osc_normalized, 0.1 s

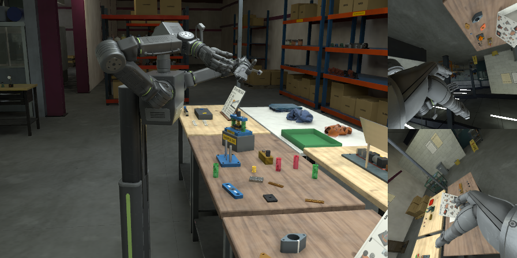R 381 -367 642, 96 14 -23, 6 -95 -30, 81, tips 13 -10 103, 18 89 104, 3 90 105, -11 90 102, -24 88 86. L 454 -111 584, 34 -84 42, 43 53 73, 81, tips 13 10 103, 18 -89 104, 3 -90 105, -11 -90 102, -24 -88 86. Base. Camera 444 -1782 714, -13 96 -23, 99 14 0

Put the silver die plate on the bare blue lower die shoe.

[0.000, 0.000, 0.000, 0.000, 0.000, 0.000, -1.00, 0.000, 0.000, 0.000, 0.000, 0.000, 0.000, 0.000, 0.000, 0.000, 0.000, 0.000, 0.000, 0.000, 0.000, 0.000, 0.210, 0.090, -0.124, -0.125, 0.290, 0.159, -1.00, 0.000, 0.000, 0.000, 0.000, 0.000, 0.000, 0.000, 0.000, 0.000, 0.000, 0.000, 0.000, 0.000, 0.000, 0.000, 0.000, 0.000, 0.000]
